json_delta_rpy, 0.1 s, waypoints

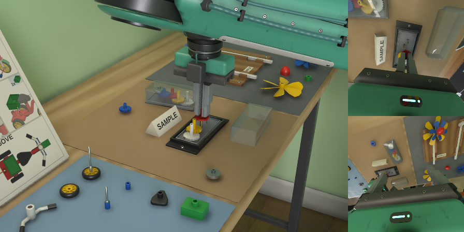R 611 -1 238, 0 0 -100, 0 -100 0, 110. L 498 147 56, 0 0 -100, -100 -7 0, 6. Camera 71 906 503, 48 -74 -47, -83 -55 1

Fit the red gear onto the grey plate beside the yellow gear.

{"right": {"position": {"x": -0.1, "y": 0.1, "z": 0.1}, "rotation": {"roll": 0.0, "pitch": -0.1, "yaw": 0.0}}, "left": {"position": {"x": 0.5, "y": 0.8, "z": -4.8}, "rotation": {"roll": -0.1, "pitch": 0.1, "yaw": 0.2}, "grip": 0.06}}
